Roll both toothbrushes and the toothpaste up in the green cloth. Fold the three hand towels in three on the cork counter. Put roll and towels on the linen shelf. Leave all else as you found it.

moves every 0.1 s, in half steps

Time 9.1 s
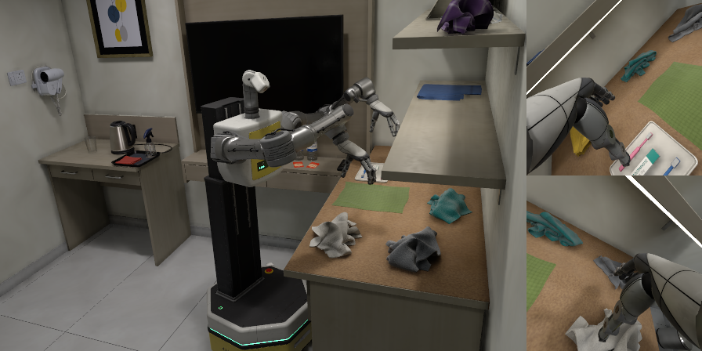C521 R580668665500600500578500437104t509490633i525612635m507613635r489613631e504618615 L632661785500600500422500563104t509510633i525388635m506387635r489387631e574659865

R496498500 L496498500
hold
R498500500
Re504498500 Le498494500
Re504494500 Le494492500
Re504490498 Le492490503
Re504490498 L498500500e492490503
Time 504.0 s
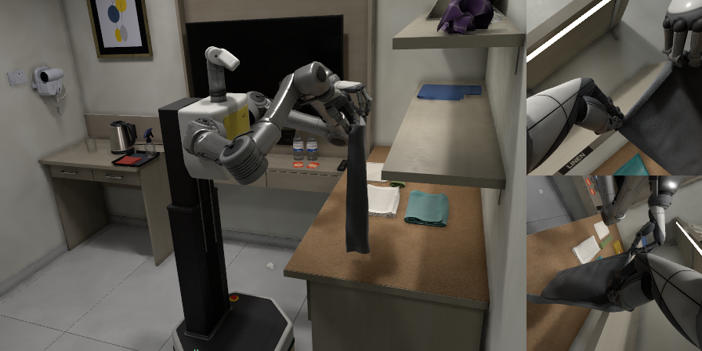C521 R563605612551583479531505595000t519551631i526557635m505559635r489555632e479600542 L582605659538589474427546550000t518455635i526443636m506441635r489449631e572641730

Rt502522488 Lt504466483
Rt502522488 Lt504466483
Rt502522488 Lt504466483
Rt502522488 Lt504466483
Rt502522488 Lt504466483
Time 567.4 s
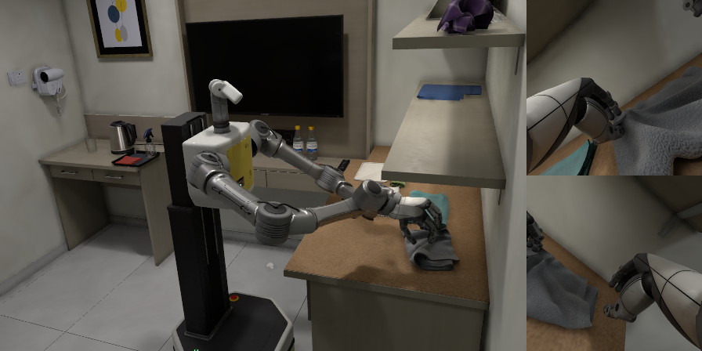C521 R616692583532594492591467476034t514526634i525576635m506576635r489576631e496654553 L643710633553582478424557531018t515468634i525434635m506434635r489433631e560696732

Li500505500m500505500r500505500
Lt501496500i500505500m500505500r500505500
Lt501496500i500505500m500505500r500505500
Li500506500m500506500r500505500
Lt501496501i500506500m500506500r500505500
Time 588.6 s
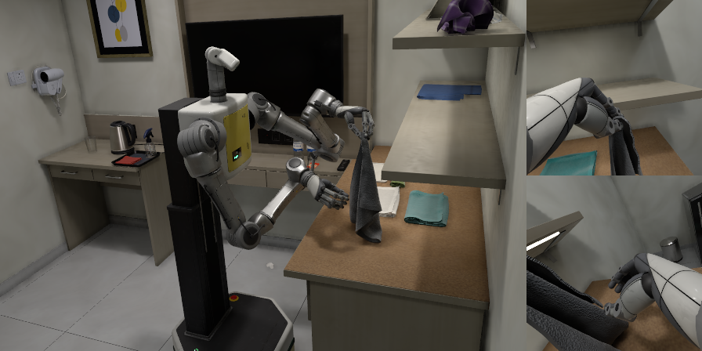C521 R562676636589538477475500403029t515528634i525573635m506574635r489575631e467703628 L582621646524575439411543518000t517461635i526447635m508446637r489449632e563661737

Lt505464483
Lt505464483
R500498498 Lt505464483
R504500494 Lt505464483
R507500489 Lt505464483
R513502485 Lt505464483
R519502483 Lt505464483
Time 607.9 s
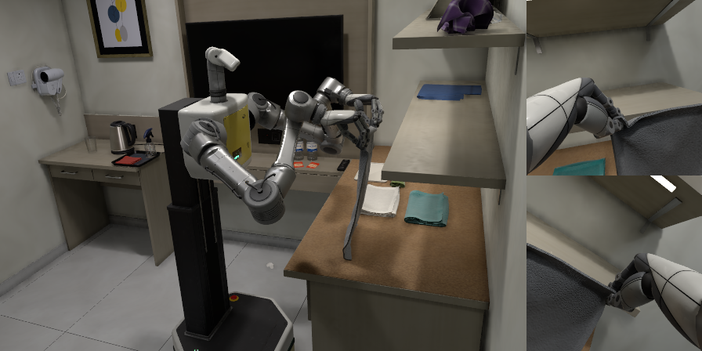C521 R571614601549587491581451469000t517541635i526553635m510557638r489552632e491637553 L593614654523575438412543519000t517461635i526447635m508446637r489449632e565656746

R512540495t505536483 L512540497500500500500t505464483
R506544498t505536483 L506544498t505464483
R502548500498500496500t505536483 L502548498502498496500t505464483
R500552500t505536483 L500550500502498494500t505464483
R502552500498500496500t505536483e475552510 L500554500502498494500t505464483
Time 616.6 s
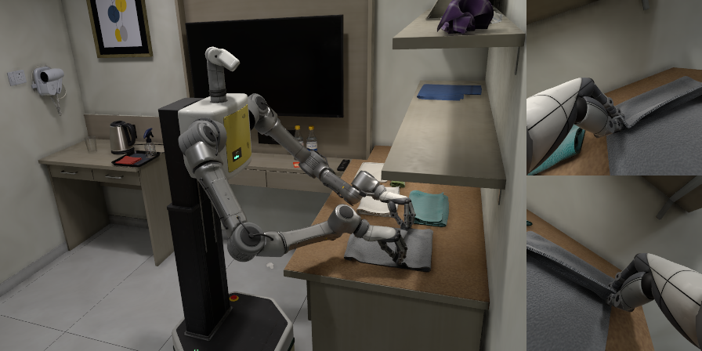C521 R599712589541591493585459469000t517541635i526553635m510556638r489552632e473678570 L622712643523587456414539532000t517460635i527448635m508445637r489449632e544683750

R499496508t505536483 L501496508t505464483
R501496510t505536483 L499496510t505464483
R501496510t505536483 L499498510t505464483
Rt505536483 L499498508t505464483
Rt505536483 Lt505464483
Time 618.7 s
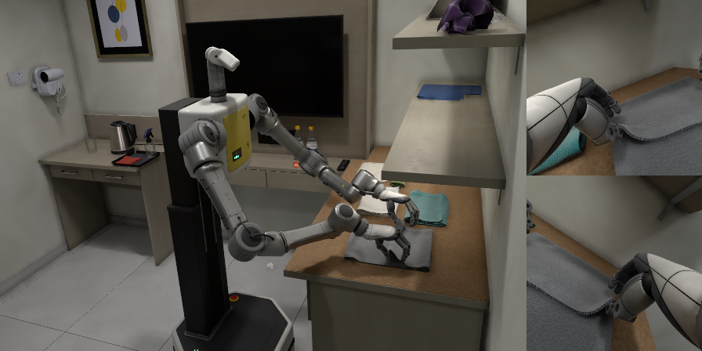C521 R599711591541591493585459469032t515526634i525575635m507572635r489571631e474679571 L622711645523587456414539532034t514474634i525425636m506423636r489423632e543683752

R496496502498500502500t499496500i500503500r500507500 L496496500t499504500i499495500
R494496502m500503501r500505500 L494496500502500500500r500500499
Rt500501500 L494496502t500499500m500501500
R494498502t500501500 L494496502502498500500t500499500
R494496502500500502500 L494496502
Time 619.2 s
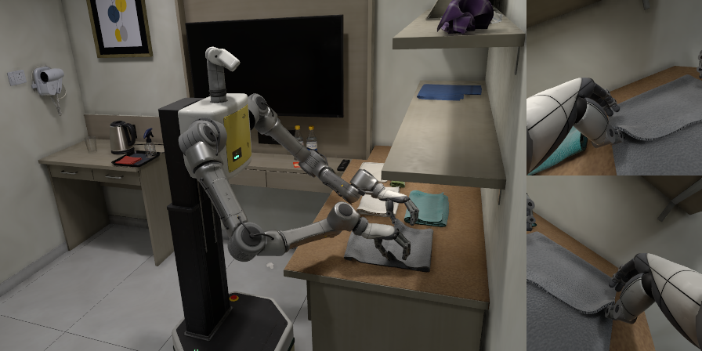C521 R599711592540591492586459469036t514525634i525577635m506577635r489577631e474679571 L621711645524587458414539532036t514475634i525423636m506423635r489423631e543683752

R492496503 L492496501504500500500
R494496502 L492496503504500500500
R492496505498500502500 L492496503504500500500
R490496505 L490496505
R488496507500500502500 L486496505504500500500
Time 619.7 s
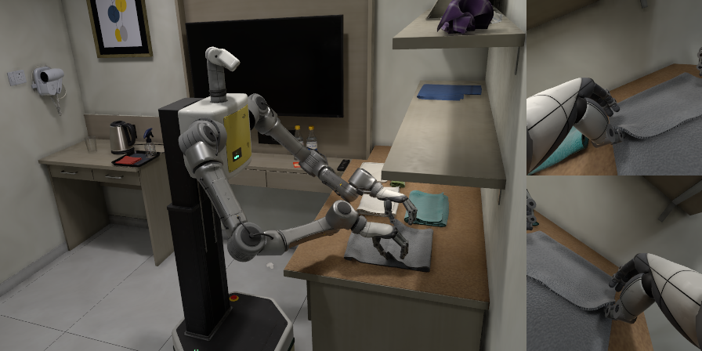C521 R597711592539592492587461469036t514525634i525576635m506577635r489577631e473678570 L619710646524589460414538533036t514475634i525423636m506424635r489423631e544683752

R484496507500502504500 L484496505506500502500
R483494509500502504500e502494494 L482496505506500502500
R483496509500502504500 L480494505506500502500
R481496509500500506500 L478496506508500501500
R477494510500500506500 L476494506508500501500
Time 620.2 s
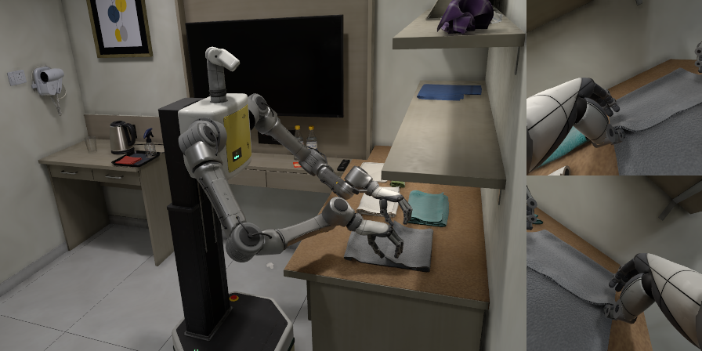C521 R592710595535593492588465468036t514525634i525576635m506577635r489577631e472678569 L615710648523591466413535535036t514475634i525423636m506424635r489423631e544682754

R475490510501502508500 L475490508510498503500e510488505
R473486512501502510500 L471486510510498505500
R469482514503502512500 L467480511513498507500
R465478515503502514500 L463478513515498509500
R463476515503502516500 L461476513515498511500
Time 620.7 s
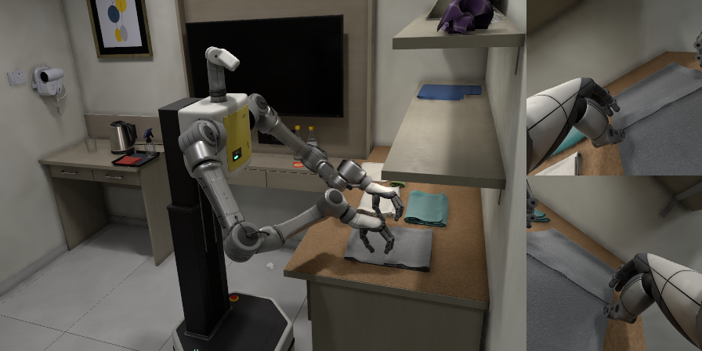C521 R585707597527596493590472466036t514525634i525576635m506577635r489577631e471676567 L607707650519595475411528536036t514475634i525423636m506424635r489423631e546680755

R461478517505502516500 L461480513515500511500
R461484517505502516500 L459484513515500511500
R459490517503502514500e501492492 L457488515515498511500
R457492517503502514500e499492492 L455492515515498509500e510490497
R453496520503502514500e496498496 L451496516515500509500
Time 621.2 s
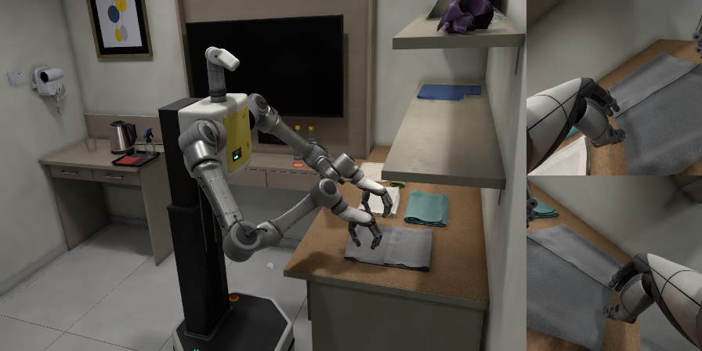C521 R574704602513599497592486463036t514525634i525576635m506577635r489577631e471675565 L596703655511599488409514538036t514475634i525423636m506424635r489423631e548677755

R449498522503502514500e494502498 L449498518513500511500
R447498522503502514500 L447498518513500511500
R451496522503500514500 L449498518513500509500
R457498519503500512500 L455498515511498507500
R469498512503500510500 L467500511507498508500
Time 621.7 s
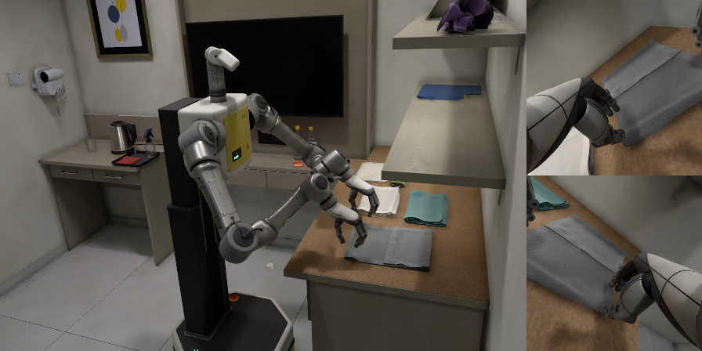C521 R561704607503600499593497462036t514525634i525576635m506577635r489577631e468676565 L583703660503600498408504538036t514475634i525423636m506424635r489423631e548678755

R481498507 L479498508504500506500
R490498505
hold
hold
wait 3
L498500498
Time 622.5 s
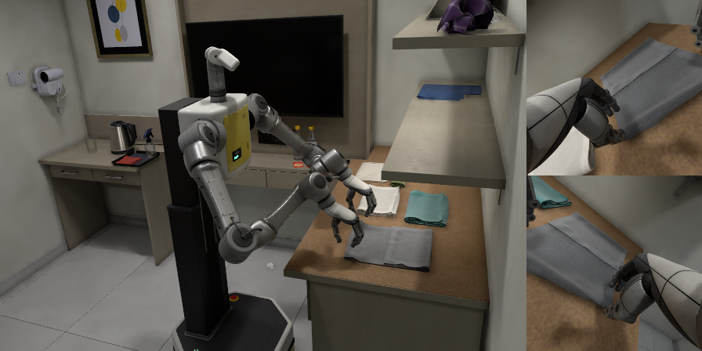C521 R560704608501600500593499462036t514525634i525576635m506577635r489577631e468676565 L581703660501600500408501538036t514475634i525423636m506424635r489423631e548678755

hold
L498500498
hold
hold
R498504500i500499500m500499500r500499500 L498504504i500502500r500501500
R498512500r500497500 L496512504t500497500
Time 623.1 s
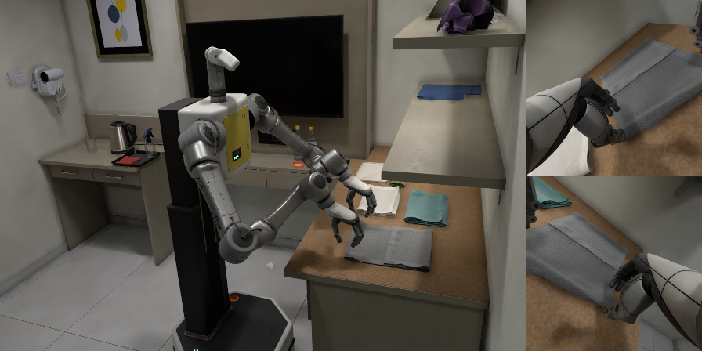C521 R560704608501600500593499462035t514525634i525576635m506577635r489577631e468676565 L581704660501600499408501538035t514475634i525424636m506424635r489423631e547679755

R500522500t500506499i500496499m500498499 L494522506t500493499i500504499m500502500r500501500
R500528500t500501500i500499500m500498500r500499500 L492528507500500498500t500499500i500501500m500500501
R500532502i500499500m500499500 L491532509i500499500m500501500
R498530502t500506499i500496499m500498499 L491530509e489506513
R498524500t500500501i501500500m500499500 L493524509
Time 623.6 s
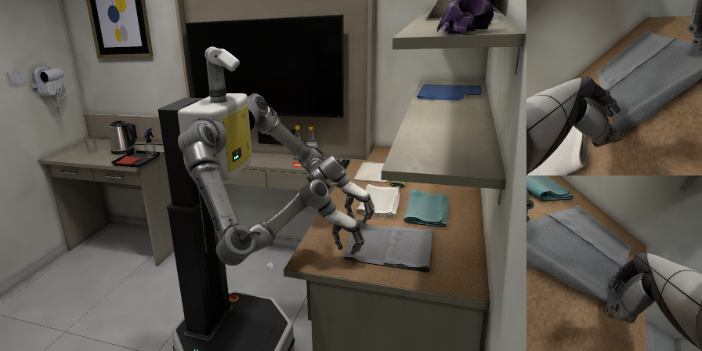C521 R560711608501600500593499462029t515528634i525573635m506574635r489575631e465679566 L580711661502600500408502539032t515473634i525425635m506425635r489424631e544681757

R498516500500500498500t500501500i500499500 L496516506
R500508502t500497501i500502501 L496510502
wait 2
R498498500
hold
R498504500 L498504500
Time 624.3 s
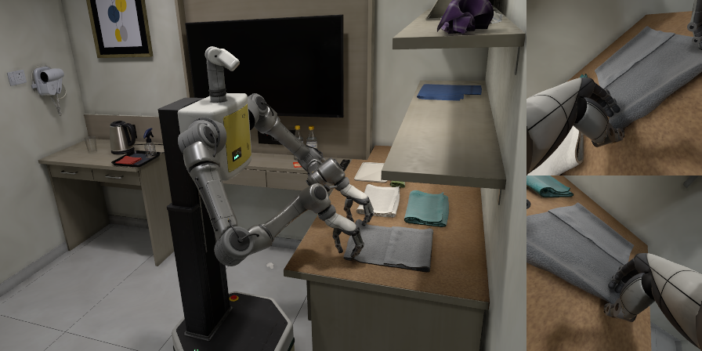C521 R560714608502600500593498462031t515527634i525574636m506574635r489575631e464679567 L579714662502600500408502538032t515473634i525425635m506425635r489424631e543682758

R498512500 L498512500
R498516502e500502500 L498516502
R498516502 L498514502
L498508502
Rm500501501
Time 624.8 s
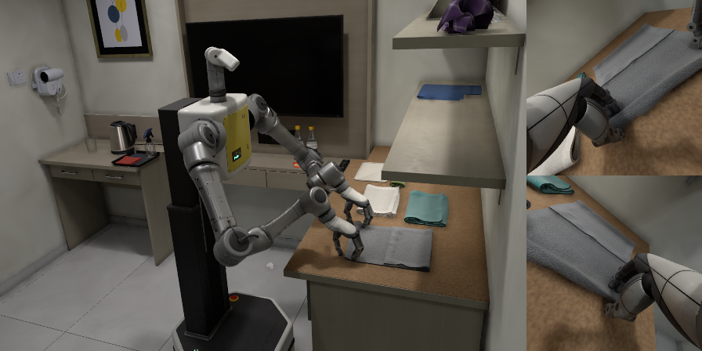C521 R560717608502600499593498462030t515527634i525573635m506573635r489575631e464680567 L579717662502600499408502538032t515473634i525425635m506425635r489424631e542683759

R498504500i500501500
hold
Rm500502501
L500504500
Lm500500501
Ri500501500m500503501
L498502502i500499501m501499501
Ri500501500 Lm501498501
Rm501503501 L498504502
Li500498500
hold
Rm500503502 Lm500498501
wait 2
Rt501504500i500498501m500498501r500496500 Lt500497500i500503500m500503500r500503500
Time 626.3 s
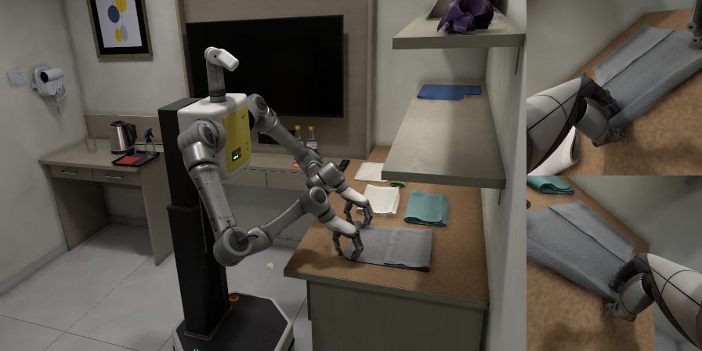C521 R560717608502600499593498462031t515527634i525574635m506574635r489575631e464680567 L579717662502600499408503538032t515473634i525425635m507425635r489424631e542683759

Rt501506500i500496500m500496500r500495500 Lt501496500i500505500m500505500r500505500
Rt501506500i500495500m500495500r500495500 Lt501496500m500505500r500505500
Rt501505500i500494500m500495500r500495500 Lt501496500i500505500m500505500r500505500
Rt501505500i500494500m500500501r500495500 Li500506500m500506500r500505500
Rt501504500i500493500m500501500r500495500 Lt500497501i500506500m500506500r500505500
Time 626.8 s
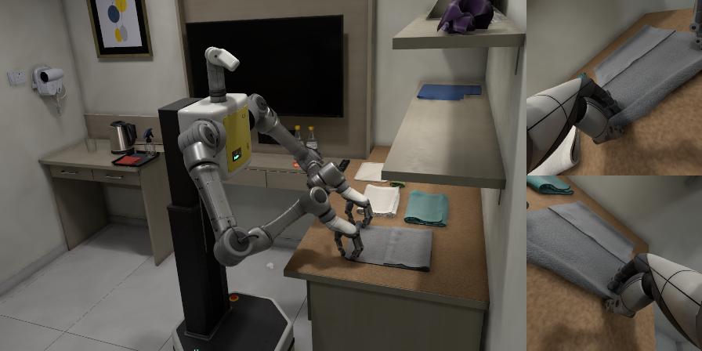C521 R560716608502600499593498462018t516535634i525569636m507570636r489567631e464680567 L580717662503600499408503538022t516468634i525429636m507430636r489432631e542683759

Rt501504500i500492499r500495500 Lt501497500i499508499m500506499r500505500
Rt501504500r500495500 Lt501496500i499508499m500507499r500505500
Rt501504500i500497499r500494500 Lt501495499i500508499r500505500
Rt501504500r500494500 L496506502t501496500i500502499m500506500r500505500
Rt501505500r500494500 Lt501496500m499506499r500505500
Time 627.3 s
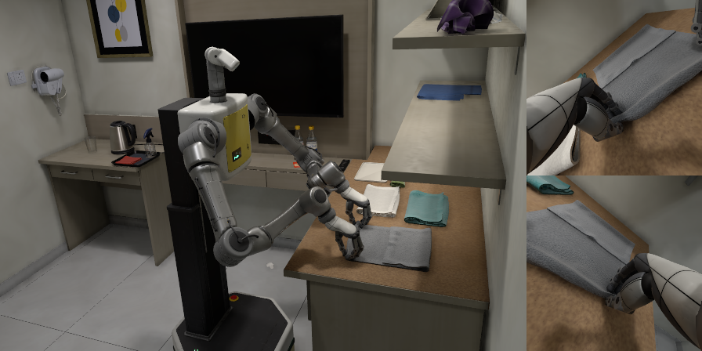C521 R560716608502600499593498462012t517540635i525566636m507571635r489560632e464680567 L580717662503600499408503538012t516463634i525436636m507435636r489439631e542683759

Rt501505500r500494499 Lt501496500m499501499r500505500
Rt501505500r500494499 Lt501494500r500505500
Rt501506499 Lr500505500
Rt501506499i499496499r500501500 Lt501493500m500501500r500504500
Rt501507497i499493498m500499500r500508499 Lt501492499
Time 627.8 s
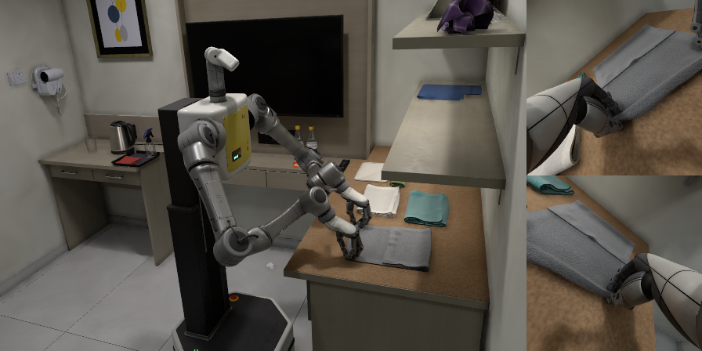C521 R560716608502600499593498462008t517544635i525567636m507571635r489554632e464680567 L580717662502600499408503539010t517460636i525434635m506434635r489447632e542683759

Rt501511496i499491497m500497499 Lt501495499m500501500r500494500
R498504500t501511496i499490497r500505500 Lt501490497i499505499m500504499
Rt501510496 Lt502486495i499507498m500505498
Rt501510497 Lt502486495
Rt501510497 Lt501487496m500505499
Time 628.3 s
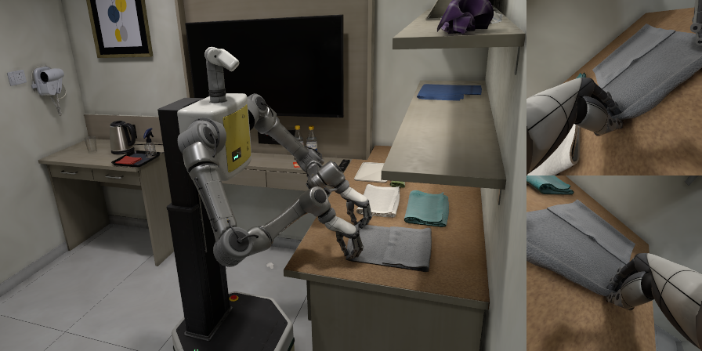C521 R560716608502600499593498462005t518546634i526566636m507570635r489561631e464680567 L580717662502600499408503538005t517456635i525435635m507434635r489441632e542683759

Rt501510497 L496504502t501488496
Rt501510497 Lt501489496
Rt501510497 Lt501490496
Rt501510496 L498506502t501490496
Rt501510496 Lt501490497
Rt501510496 Lt501490497
Rt501510497 Lt501490497
Rt501510497 Lt501490497
R498506502t501510497 Lt501490497
Rt501510496 Lt501490497
R498504502t501510496 Lt501490496
Rt501510496 Lt501490496
Rt501510497 Lt501490496
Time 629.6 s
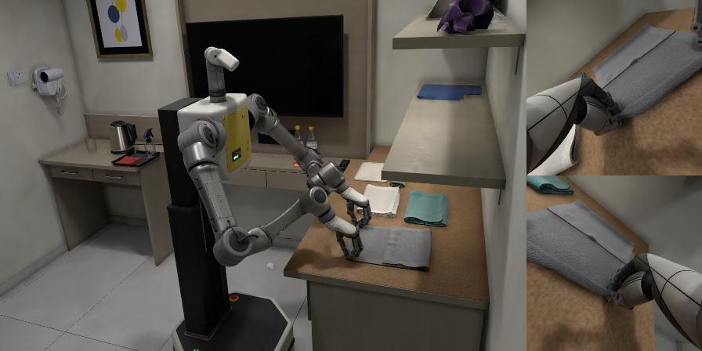C521 R560716608502600499593498462005t518547634i526566636m507570635r489561631e464680567 L580717662502600499408503538004t518455634i525436635m507434635r489441632e542683759

Rt501510497 Lt501490497
Rt501510497 Lt501490497
Rt501510496 Lt501490497
Rt501510496 Lt501490497
Rt501510496 Lt501490497
Rt501510497 L496504502t501490497
Rt501510497 Lt501490496
Rt501510497 Lt501490496
Rt501510496 Lt501490496
Rt501510496 Lt501490496
Rt501510496 Lt501490497
R498500502t502518493i498487496m500496499 L498502502t502482493i499510497m500507498
R498494502t503528487i497481493m499493498 L498496502t503472487i498516494m499510496
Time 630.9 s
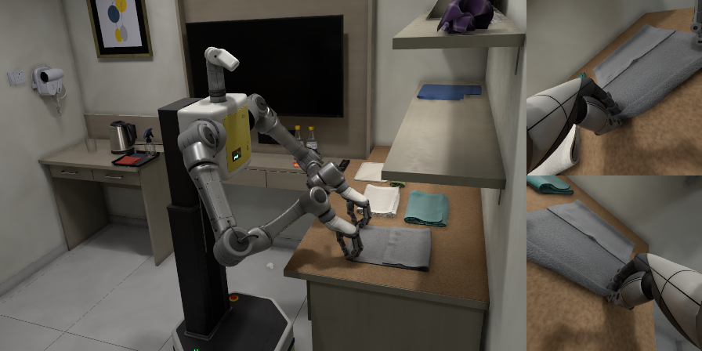C521 R560716608502600499593498462004t518547634i526566636m507570635r489561631e464680567 L580717662502600499408502538003t518454634i525436635m507434636r489441632e542683759

R500486502t504531484i496479492m499492497 L500486504t504469484i497518493m499512495
R500476502t504530484 L500474502t504469484
R502468500t504530484m500492497 L504464500498498500500t504470485
R506462498498502498500t503529485 L506460498t504470485
R510456495t503529485 L510456497500500498500t504470485
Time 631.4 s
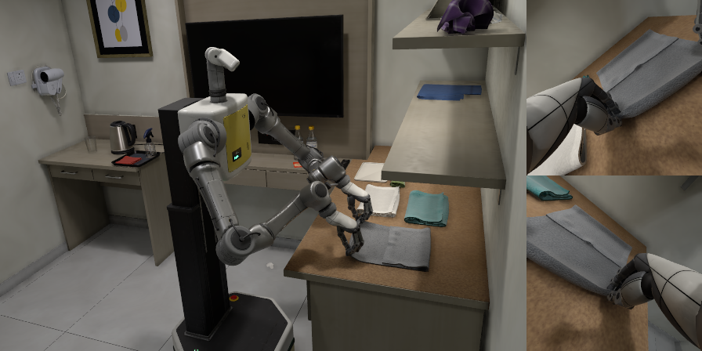C521 R561710608502600499592498462002t518549634i525565636m506569634r489561631e466678566 L581710662502600498407502538001t518453634i524436635m506435635r489441632e544681758

R514452495500500498500t503529484 L516454495t504470485
R518452493500500496500t503529484 L519454493500500496500t504470485
R519456493498500496500t503529485e525476492 L521454492498500496500t504470485e525478488
R521460490498500496500t503529485 L521458490498500496500t504470485e523476490
R527460490498500496500t503529485 L525460490498500496500t504470485e523478486
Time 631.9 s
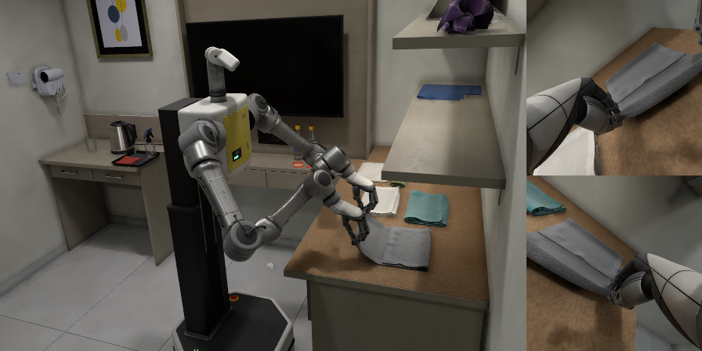C521 R566699606505600498592495462002t518549634i525565636m507569634r489561631e472673564 L586699660505600498408505538001t518453634i524436635m506435635r489441632e550676755

R529464488498500496500t503529485 L531464488498500494500t504470485e521482484
R533468487498500494500t503529485 L535468487498500494500t504470485e521482484
R535472485498500494500t503529485 L535474485498500494500t504470485e519482485
R535478485498500494500t503529485 L535480485498498494500t504470485
R535484483498500494500t503529485 L537482485498498494500t504470485
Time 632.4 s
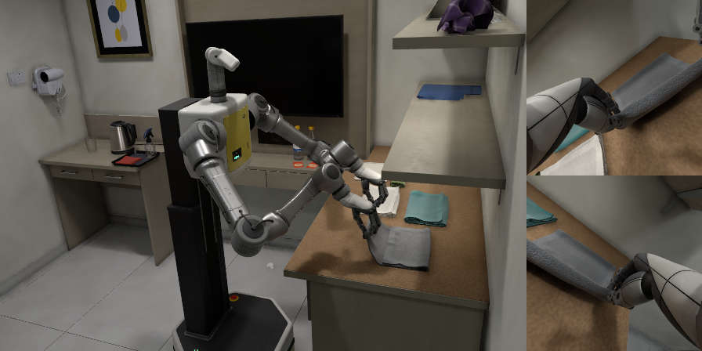C521 R575692602509600496592490462002t518549634i525566636m507569634r489561631e478669564 L595692656509600496408510538001t518453634i524436635m506435635r489441632e554672751

R537488483498500494500t503529485 L539486485498500494500t503470485
R541488483498500494500t503529485 L541490485498500494500t503470485
R543490485498500494500t503529485 L543490483498500494500t503470485
R541494483t503529485 L543494483t503470485
R539498483500500496500t503529485 L541496483498500496500t503470485
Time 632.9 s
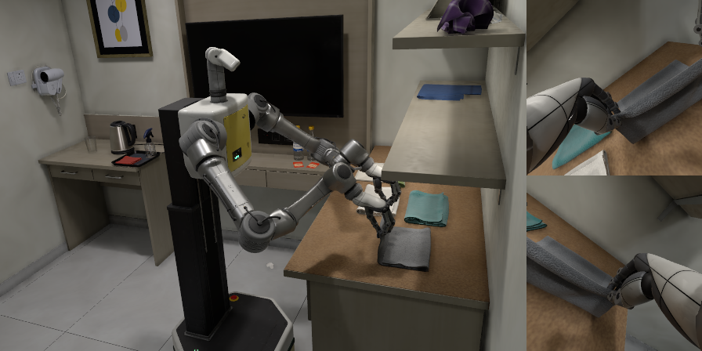C521 R586690597512599494592486463002t518549634i525566636m507569635r489561631e483667565 L606690651513599495408514538001t518453634i525436635m506435635r489441632e557669747

R539500483500500496500t503529485 L541500485t503470485
R539506483498502496500t503529485e521490508 L539506485498500496500t503470485e511488483
R541512483498502496500t503529485e521490508 L539512483t503470485
R539516485t503529485 L539516483t503470485
R537520485500500498500t503529485 L537520485500500498500t503470485
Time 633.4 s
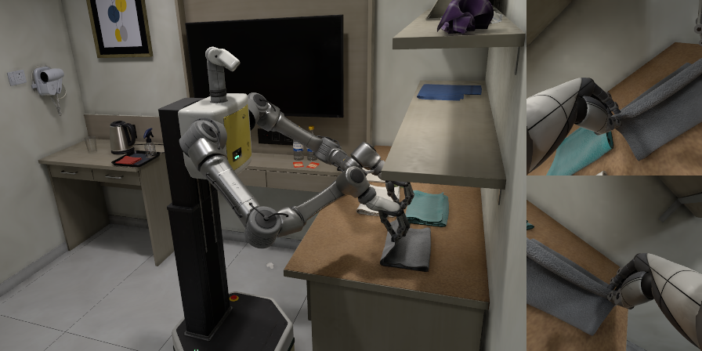C521 R597692593514599494591484462002t518549633i525566636m507569635r489561631e488664567 L617692647514599494409516537001t518453634i525436635m506435635r489441632e560666742

R535520485t503529485 L535522487t503470485
R533522485t503529485 L535524487t503470485
R531528488t503529485 L533528487t503470485
R527532488500500500500t503529485 L529532488500500500500t503470485
R525534490t503529485 L525534490500500502500t503470485
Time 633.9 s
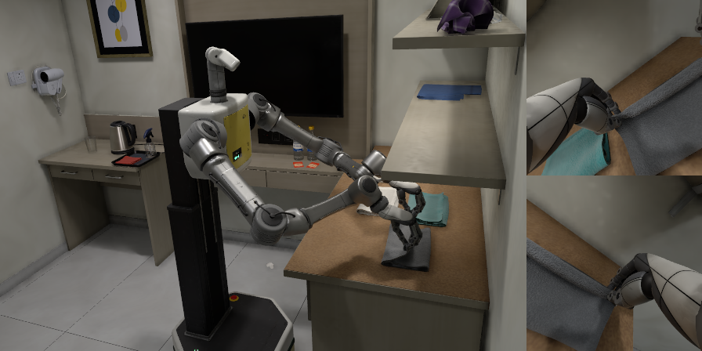C521 R606700589514599494591484462002t518549633i525566636m507569635r489561631e492664571 L627700643515599494409516538001t518453634i525436635m506435635r489441632e560666737

R521536490502500502500t503529485 L523538490500500502500t503470485
R519542491502500504500t503529485 L521542492500500504500t503470485
R516540493502500504500t503529485 L518540493t503470485
R512534495t503529485 L512534495502498504500t503470485
R506522498500500502500t503529485 L506522498t503470485
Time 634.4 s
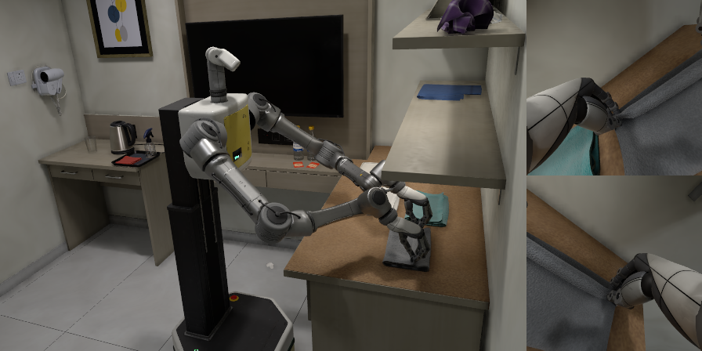C521 R611709587511599495592488462002t518549633i525566636m507569635r489561631e496665575 L632709641512599495408513538001t518453634i525436635m506435635r489441632e559666731

R500510500t503529485 L502508500500500500500t503470485
Rt503529485 Lt503470485
Rt503529485 L498498502t503470485
Rt503529485 Lt503470485
Rt503529485 Lt503470485
Rt503529485 Lt503470485
Rt503529485 Lt503470485
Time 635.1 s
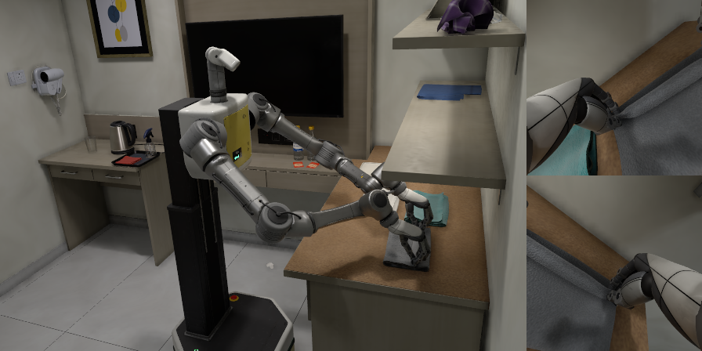C521 R611711587511599496592489462002t518549633i525566636m507569635r489561631e496666576 L633712641511599495408512538001t518453634i525436635m506435635r489441632e559667730

Rt503529485 Lt503470485
Rt503528485 Lt503471485i498517493m500510496
Rt501516491i499487494m500496498r500504500 Lt501483492i499510496m500505498r500495500
Rt498493499i500501498m500504500r500510500 Lt498506498i500496499m501494499r500488500
Rt496477501i500512500m500509501r500515500 Lt496522500i500487500m501487500r500485500
Rt496473501i500514500m500509501r500513500 Lt496525501i500485501m500487500
R500498502r500508500 Lr500491500
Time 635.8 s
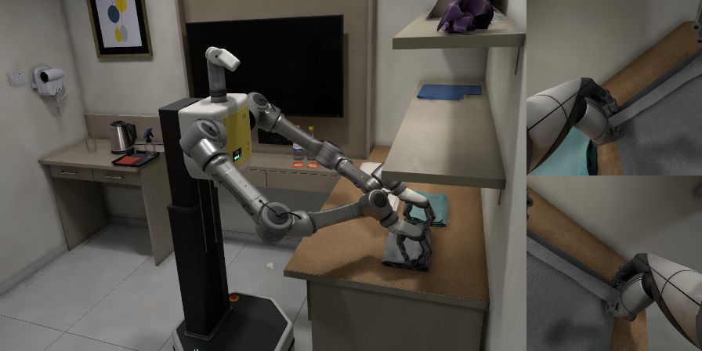C521 R611711587511599495592489462036t514526634i525577635m507578635r489577631e496666576 L633712641511599495408512538036t514475634i525422635m506422635r489426632e559667730

Rt499493500m500502500 Lt499507500i500497500m500498500
Ri500501500 Lt500501500
Ri500499500 Lt500499500
hold
R498496500 L500498500
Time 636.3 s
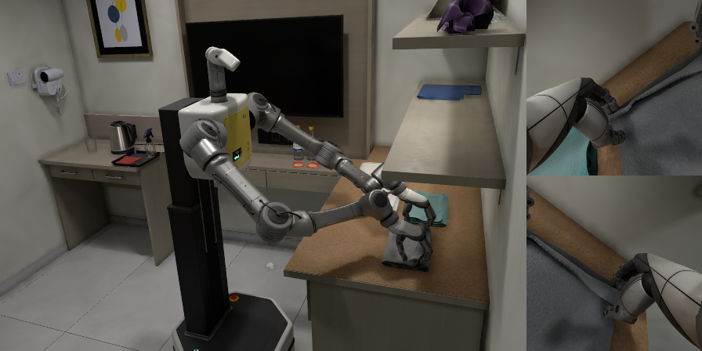C521 R612711587511599495592489462040t514522634i525578635m507579635r489579631e496666576 L633712641511599495408512538040t514477634i525422635m507421635r489421632e559667730

R500496500
L500496500
R502498500 L500496500
L502496500
R500496498 L502496500e506490494
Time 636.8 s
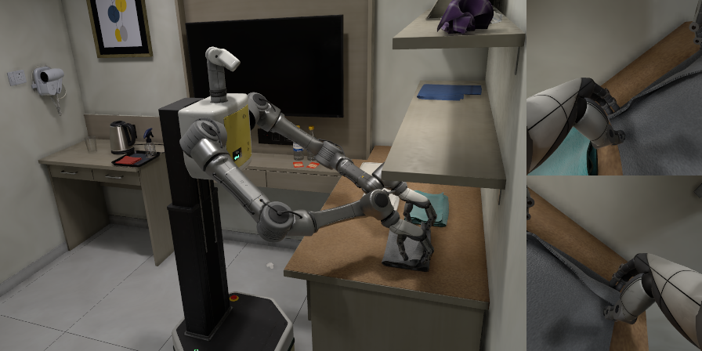C521 R612711587511599495592489462040t514522634i525578635m507579635r489579631e497665577 L634711640511599495408512538040t514477634i525422635m507421635r489421632e559666729

R500496498
R502494498 L500494500
R502492500 L500492500
R500490500500500498500 L502490500
R500488500 L502488500500500498500
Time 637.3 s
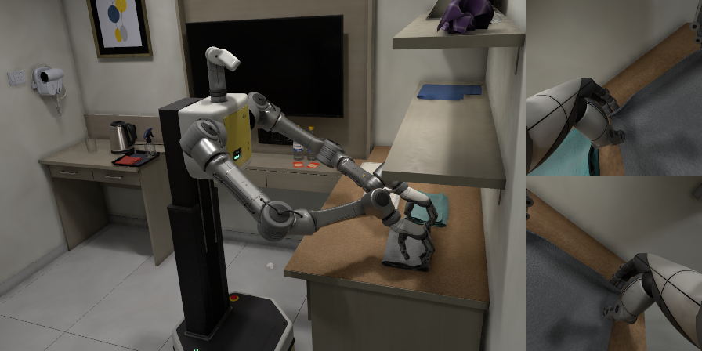C521 R613710586511599495592488462040t514522634i525578635m507579635r489579631e497665577 L634710640511599495408512538040t514477634i525422635m507421635r489421632e560665729

R500486500500500498500 L502486500
R500484498498500498500 L500484502498500498500
R498480498498496496500e501488490 L500480504498504496500
R496474496498492496500 L498474506498508496500
R494468494500486496500 L501468508500514496500
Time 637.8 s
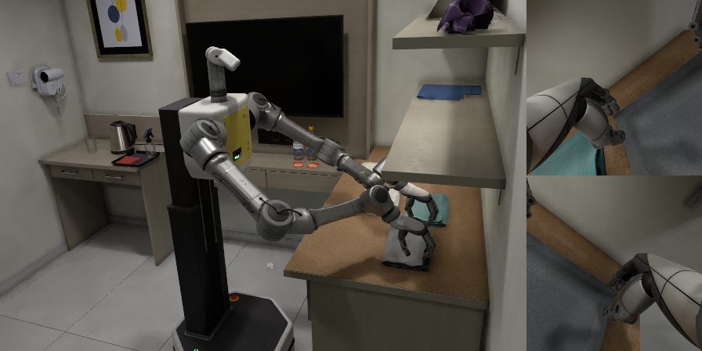C521 R613705585514599495593485466040t514522634i525578635m507579635r489579631e497663574 L635705641513599494410515541040t514477634i525422635m507421635r489421632e561664731

R493468492500484496500 L501468510498516496500
R496470494500484496500 L501472508498516498500
R496478496500488498500 L501480508498512498500
R498488498 L500486504
hold
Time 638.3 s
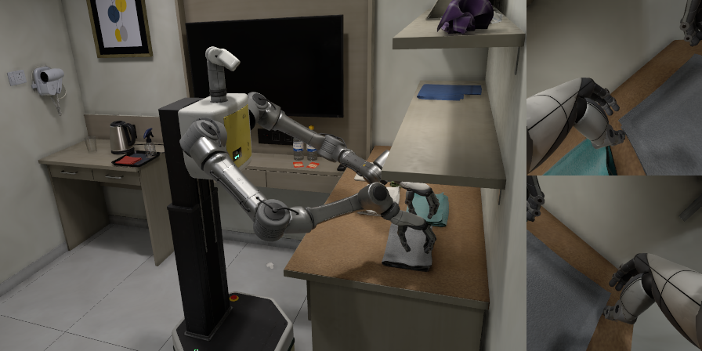C521 R613700584516599496595483475040t514522634i525578635m507579635r489579631e494660569 L636700642515599491415517550040t514477634i525422635m507421635r489421632e563661737

hold
hold
R496498500500496498500t500502500m500499500 L498498500500504500500
R496498500498490498500t500506499i499498500m500498499 L498498502500508498500
R498498500498484498500t500501500i500500501m500499500 L498500502500516496500
R500498500498478496500t500499500 L496502502500522496500
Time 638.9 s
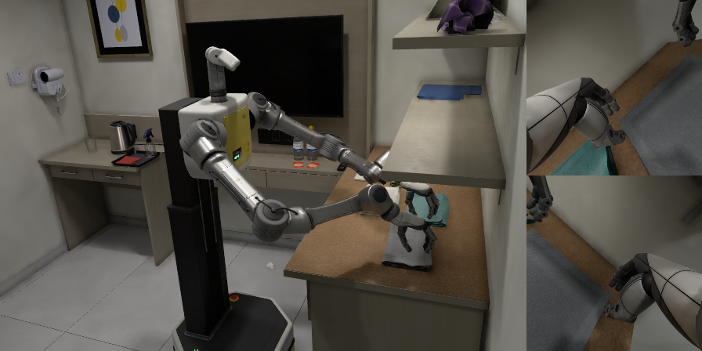C521 R613700584518598496597482483036t514525634i525578636m507578635r489579631e493659568 L636701642516598490419518556040t514477634i525422635m507421635r489421632e563661738

R498500498496472494500i500501500 L498500504500528494500
R498502496496468494500 L500500506500534494500
R498502498498464494500t500499500 L498500504498538494500
R500502498498462494500 L498502504498538494500e518466523
R500502498498460494500 L498502504498538494500
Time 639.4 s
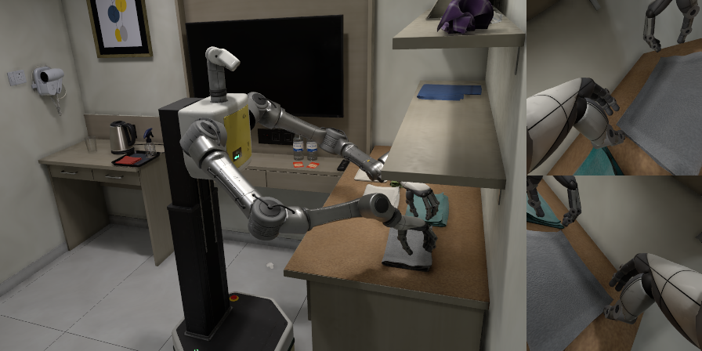C521 R613702583523597499596477514038t514523634i525578635m507578635r489579631e491654562 L636702642517597484442523578040t514477634i525422635m507421635r489421632e566656745

R500502498496462496500 L500502504500538494500
R498502498496464496500 L500502504500536494500
R498502498498466498500 L500502502500534496500
R498504498498466498500 L498504500502534496500
R500506498496466498500 L498506502504536496500
